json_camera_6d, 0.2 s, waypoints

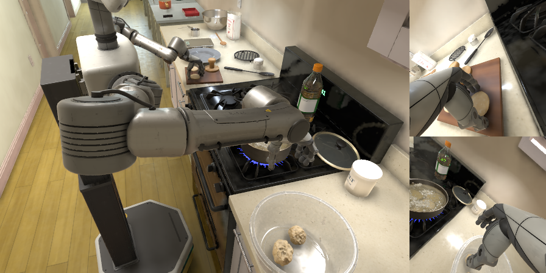R 221 64 728, 0 77 63, 94 -22 27, 77, tips 11 4 134, 25 98 136, 6 98 135, -11 98 131. L -55 -365 1599, 0 77 64, -79 39 -47, 70, tips 12 -8 134, 25 -94 135, 6 -94 135, -11 -95 132. Base. Camera 1701, 0 -77 -63
{"right": {"position": [0.221, 0.064, 0.728], "rotation": [-0.350, -0.593, 0.726, 0.937, -0.221, 0.271], "gripper": 0.077, "thumb": [0.011, 0.004, 0.134], "index": [0.025, 0.098, 0.136], "middle": [0.006, 0.098, 0.135], "ring": [-0.011, 0.098, 0.131]}, "left": {"position": [-0.055, -0.365, 1.599], "rotation": [0.608, 0.504, -0.614, -0.794, 0.389, -0.467], "gripper": 0.070, "thumb": [0.012, -0.008, 0.134], "index": [0.025, -0.094, 0.135], "middle": [0.006, -0.094, 0.135], "ring": [-0.011, -0.095, 0.132]}, "base": [0.000, 0.000, 0.000]}

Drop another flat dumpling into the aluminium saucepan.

{"right": {"position": [0.221, 0.064, 0.727], "rotation": [-0.349, -0.593, 0.725, 0.937, -0.221, 0.271], "gripper": 0.077, "thumb": [0.011, 0.005, 0.134], "index": [0.025, 0.097, 0.136], "middle": [0.006, 0.098, 0.135], "ring": [-0.011, 0.098, 0.131]}, "left": {"position": [-0.055, -0.362, 1.600], "rotation": [0.607, 0.503, -0.614, -0.794, 0.390, -0.466], "gripper": 0.071, "thumb": [0.011, -0.007, 0.134], "index": [0.025, -0.094, 0.135], "middle": [0.006, -0.094, 0.135], "ring": [-0.011, -0.095, 0.132]}, "base": [0.000, 0.000, 0.000]}
